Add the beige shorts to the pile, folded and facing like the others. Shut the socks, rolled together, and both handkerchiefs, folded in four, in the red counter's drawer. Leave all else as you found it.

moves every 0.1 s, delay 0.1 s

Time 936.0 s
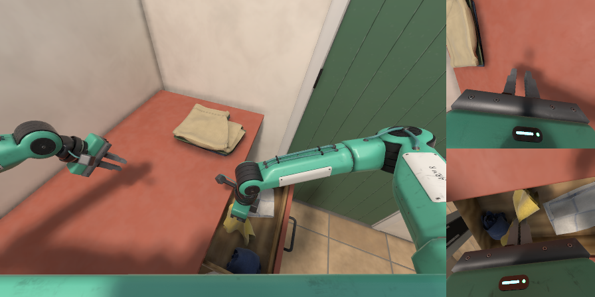C548 R515659309494599488539513591002e609582319 L418622339539587530444549433017e339559251 E500548

R507507514496500502500
R507507514496500502500
R507508512496500502500
R506508510497500501500
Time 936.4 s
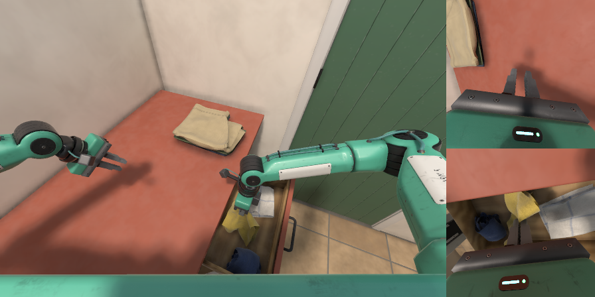C548 R518663315492598482538520590002e611583317 L418622339539587530444549433017e339559251 E500548

R504507508498500501500
R503505506498500501500
R503503504e500498501
R502501502499500501500
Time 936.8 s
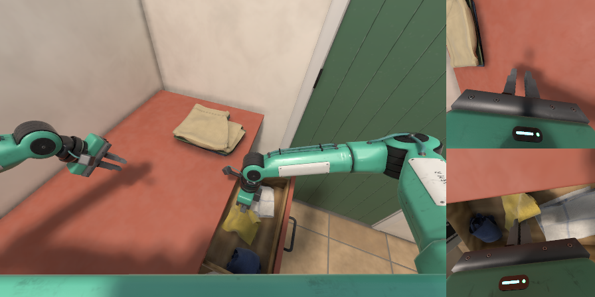C548 R520666318491597478538524590002e612584316 L418622339539587530444549433017e339559250 E500548

hold
hold
hold
hold
R501496497502500499500
